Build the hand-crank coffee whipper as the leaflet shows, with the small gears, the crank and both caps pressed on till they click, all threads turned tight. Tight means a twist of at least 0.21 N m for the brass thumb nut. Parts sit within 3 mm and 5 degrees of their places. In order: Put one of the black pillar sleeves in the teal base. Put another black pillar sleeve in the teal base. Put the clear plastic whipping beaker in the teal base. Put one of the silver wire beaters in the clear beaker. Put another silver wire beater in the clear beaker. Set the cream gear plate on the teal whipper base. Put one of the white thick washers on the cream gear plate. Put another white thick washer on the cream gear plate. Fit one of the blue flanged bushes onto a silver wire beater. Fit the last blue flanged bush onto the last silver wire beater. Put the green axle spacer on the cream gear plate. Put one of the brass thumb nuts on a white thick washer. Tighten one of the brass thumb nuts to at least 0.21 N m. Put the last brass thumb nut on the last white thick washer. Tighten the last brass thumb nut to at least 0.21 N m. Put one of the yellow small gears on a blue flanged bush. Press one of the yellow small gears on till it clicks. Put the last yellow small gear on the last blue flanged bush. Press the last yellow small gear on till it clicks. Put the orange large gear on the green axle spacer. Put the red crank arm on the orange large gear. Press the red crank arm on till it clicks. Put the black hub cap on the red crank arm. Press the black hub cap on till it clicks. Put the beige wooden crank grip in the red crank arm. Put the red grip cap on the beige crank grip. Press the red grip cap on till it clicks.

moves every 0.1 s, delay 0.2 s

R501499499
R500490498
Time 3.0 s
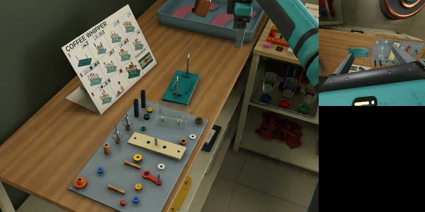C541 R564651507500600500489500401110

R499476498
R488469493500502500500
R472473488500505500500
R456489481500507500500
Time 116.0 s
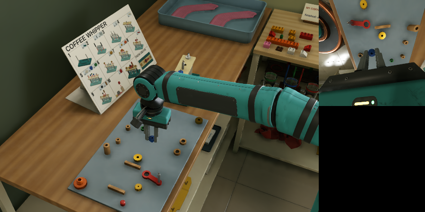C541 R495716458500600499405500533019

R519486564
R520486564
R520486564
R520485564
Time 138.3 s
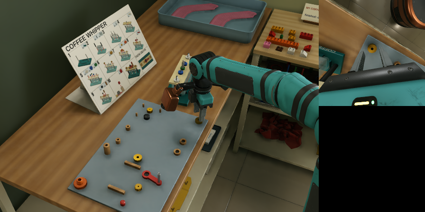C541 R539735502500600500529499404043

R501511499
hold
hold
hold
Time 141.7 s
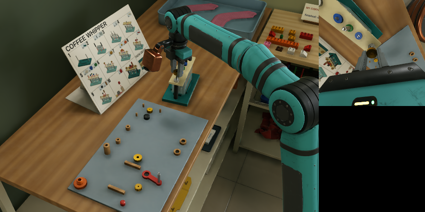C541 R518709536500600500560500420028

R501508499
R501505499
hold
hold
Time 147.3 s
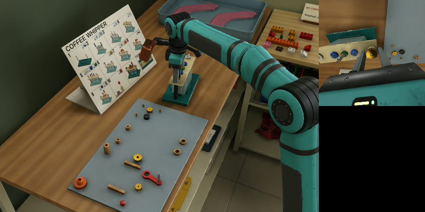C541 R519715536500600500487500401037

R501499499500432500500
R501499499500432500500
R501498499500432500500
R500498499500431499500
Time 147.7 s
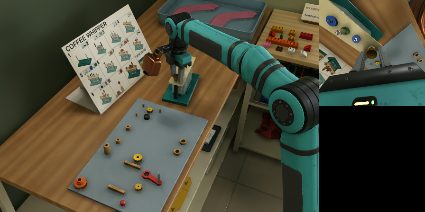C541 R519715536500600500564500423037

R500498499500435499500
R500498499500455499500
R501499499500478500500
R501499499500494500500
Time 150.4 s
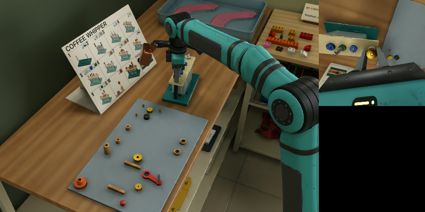C541 R519715536500600500490500400029

R501499498500569500500
R501498498500568500500
R501498498500568500500
R500498498500568500500
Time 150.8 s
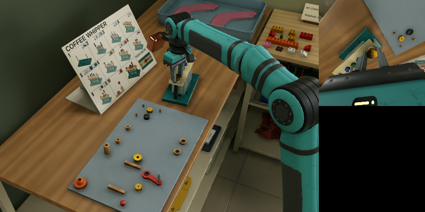C541 R519715536500600500420500441029

R500498498500568500500
R500498498500568500500
R500498498500568500500
R500498498500568500500
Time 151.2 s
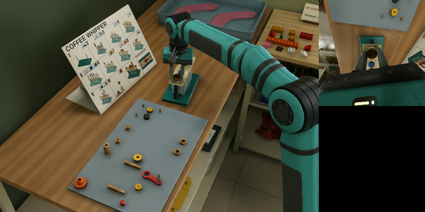C541 R519715536500600500402500519029

R500498498500568500500
R500498498500568500500
R500498498500569500500
R500498498500568500500
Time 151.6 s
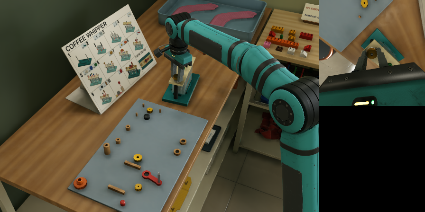C541 R519715536500600500448500585029

R500498498500568500500
R500498498500564500500
R500498498500545500500
R500498498500523500500
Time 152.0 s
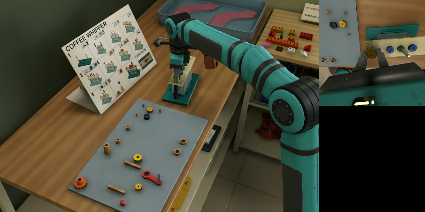C541 R519715536500600500529500596029

hold
hold
hold
R500498499500492500510
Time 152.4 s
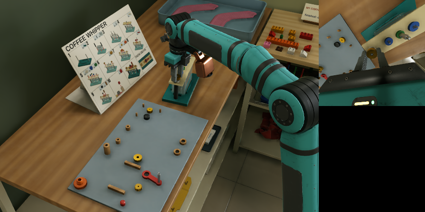C541 R519715536500600500564500577029

R501498499500482500508
R501498499500463500500
R501499499500446500500
R501499499500435500500
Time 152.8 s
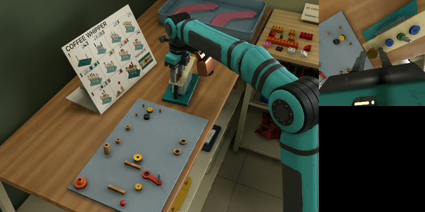C541 R518715536500600500554500584037

R501499499500432500500
R501498499500432500500
R501498499500432500500
R501498499500432500500
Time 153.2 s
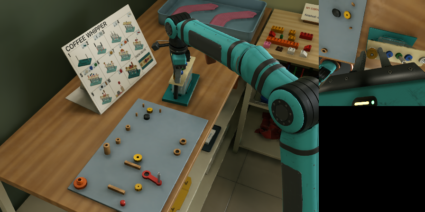C541 R519715536500600500481500598037

R501499499501432501500
R501499499501432501500
R501498498500432501500
R501498499500432500500
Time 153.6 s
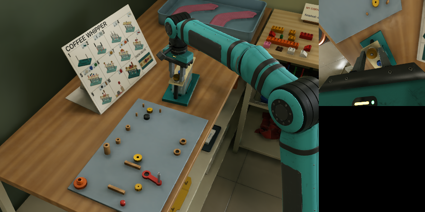C541 R519715536500600500414500552037

R500498499500432500500
R501499499501432500500
R501498499500432501500
R501498499500432501500
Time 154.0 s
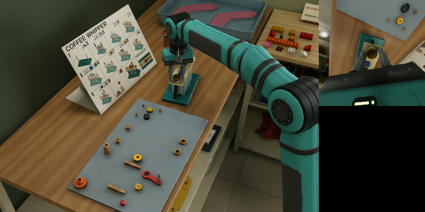C541 R519715536500600500404500471037

R501498499500432501500
R501499499500432500500
R501498499500432500500
R501498499500432500500
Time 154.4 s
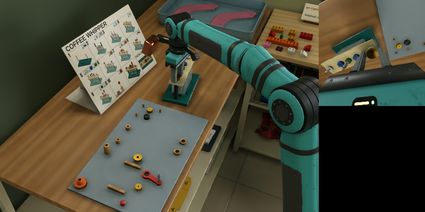C541 R519715536500600500457500410037

R501498499500431500500
R501499499500431500500
R501499499500432500500
R500499499499432500500
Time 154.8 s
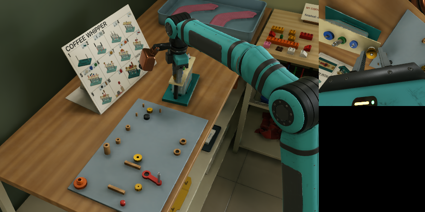C541 R519715536500600500538500407037

R501498499499432500500
R501498499500432500500
R501498499500436500500
R501498499500455500500
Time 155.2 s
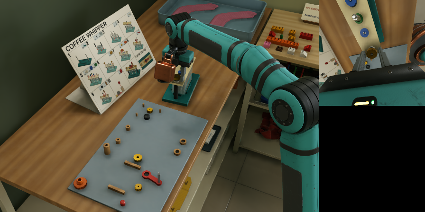C541 R519715536500600500594500466037

hold
R500499499500494500500
hold
hold
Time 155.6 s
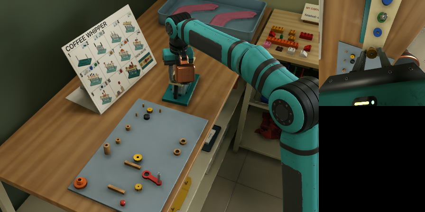C541 R519715536500600500599500515037

R501498499500500500485
hold
hold
hold
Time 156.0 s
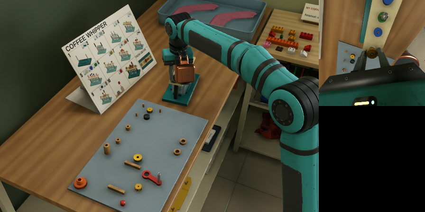C541 R519715536500600500599500516029

R501499499500501500500
R501499499500508500500
R501499499500518500490
R500499499500536500500
R500499499500553500500
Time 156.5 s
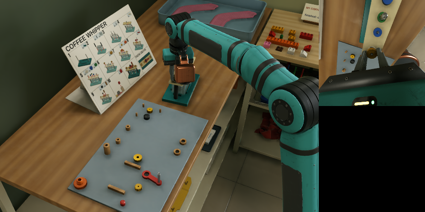C541 R519715536500600500599500513029

R501499499500564500500
R501499499500567500500
R501499499500568500500
R501499499500568500500
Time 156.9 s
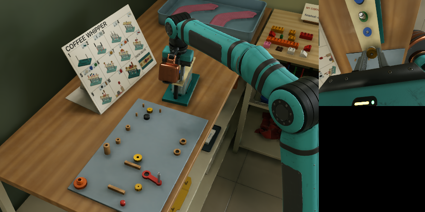C541 R519715536500600500591500459029

R501499499500568500500
R501499499500568500500
R501499498500568500500
R501499498500569500500
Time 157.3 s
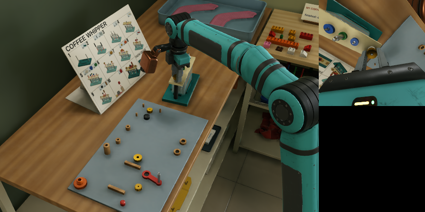C541 R519715536500600500532500405029

R501499498500568500500
R501499498500568500500
R501499498500568500500
R501499498500569500500
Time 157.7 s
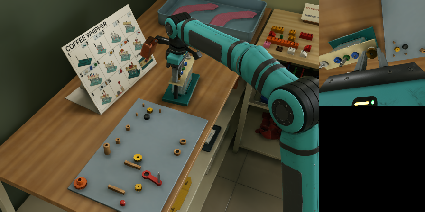C541 R519715536500600500451500413029

R501499498500568500500
R501499498500568500500
R501499498500568500500
R501498498500568500500
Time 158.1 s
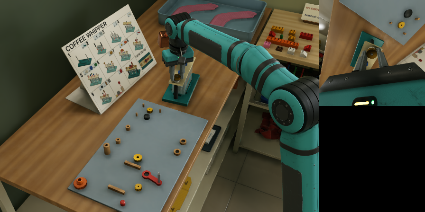C541 R519715536500600500402500478029

R500498498500568500500
R500498498500568501500
R500498498500568501500
R500498498500568501500
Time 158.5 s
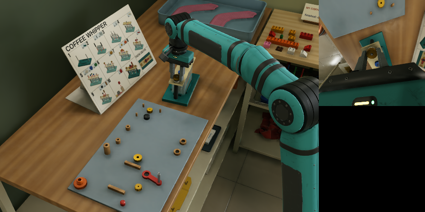C541 R519715536500600500418500557029

R500498498500569500500
R500498498500569500500
R500498498500568500500
R500498498500564501500
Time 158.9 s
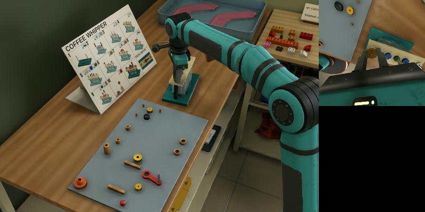C541 R519715536500600500487500599029

R500498499500545500500
R500498499500523500500
hold
hold
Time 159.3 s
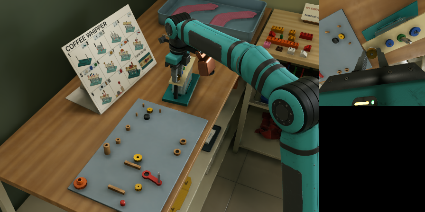C541 R519715536500600500559500580029

hold
R500498499500492501510
R500499499500481501508
R501499499500463500500
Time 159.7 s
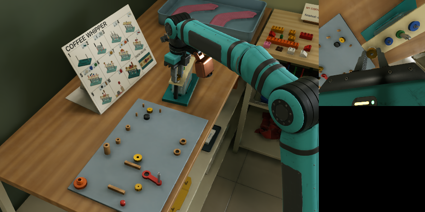C541 R519715536501600500564500577029

R501499499501447500500
R501498499501436500500
R501498499500432500500
R501498499500432500500
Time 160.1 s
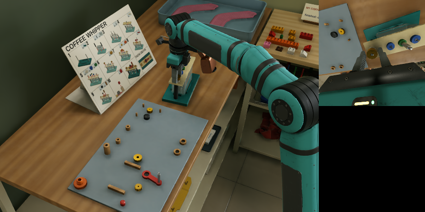C541 R519715536500600500532500595037

R501498499500432500500
R501498499500432500500
R501498498501432500500
R501499499500432501500
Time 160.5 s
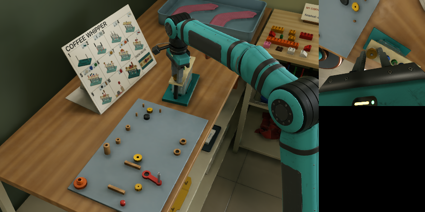C541 R519715536500600500452500588037

R501499499500432501500
R501498499500431501500
R501498499501431500500
R501498498501432500500
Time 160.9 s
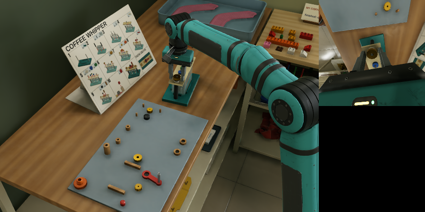C541 R519715536500600499403500523037

R501499499500432500500
R501499499500432501500
R501498500499432501500
R501498499500432501500
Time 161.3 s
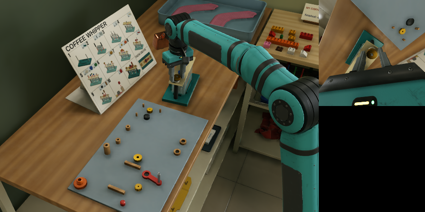C541 R519715536501600500418501443037

R500498499500432500500
R500499499500432500500
R501498499500432500500
R501498499500432500500
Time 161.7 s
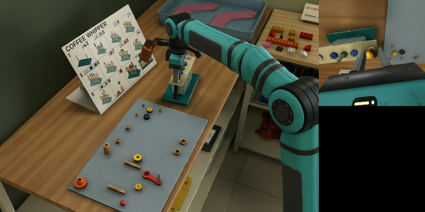C541 R519715536500600500487500401037

R501498499500432500500
R501499499500432500500
R501499499500432500500
R501499499500432500500
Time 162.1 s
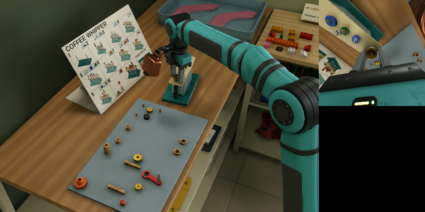C541 R519715536500600500564500424037

R501498499500435500500
R501498499500455499500
R501498499500477499500
hold
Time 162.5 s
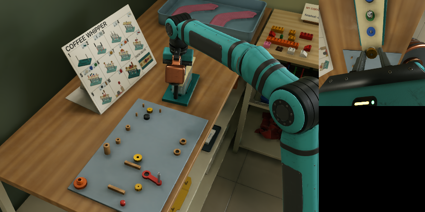C541 R519715536500600500600500495037

hold
hold
R500499499500500500485
hold
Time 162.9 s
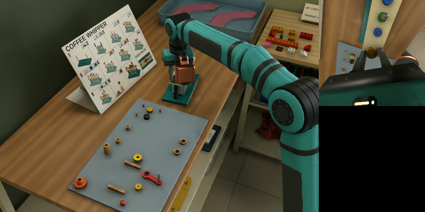C541 R519715536500600500599500516037

hold
hold
R501499499500502500500
R501499499500508500490
R501499499500518500500
